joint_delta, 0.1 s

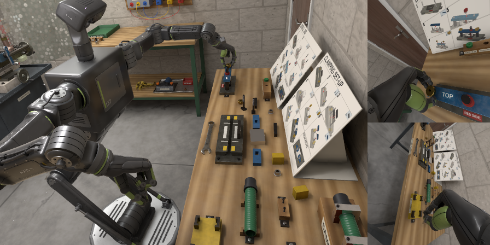R joints 75 86 -54 95 109 -74 -65, 452 -449 202, 35 -20 -91, 40 91 -4, 0, tips 14 37 123, 19 48 125, 6 44 68, -10 41 60, -22 40 55. L joints 94 92 -91 96 60 -71 57, 422 601 99, 0 -1 -100, -67 -74 1, 28, tips 16 -25 124, 24 -68 125, 6 -68 125, -10 -41 61, -22 -41 55. Torso joints 385. Base. Camera 748 -837 703, -34 77 -54, 94 33 -12

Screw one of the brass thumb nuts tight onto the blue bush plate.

R500500500500501500500500t501503499i500502500m500500500r500500500l501500501 L484438512486436346744494t499497500i500503500m501502500r500500505l501502504 B500500500
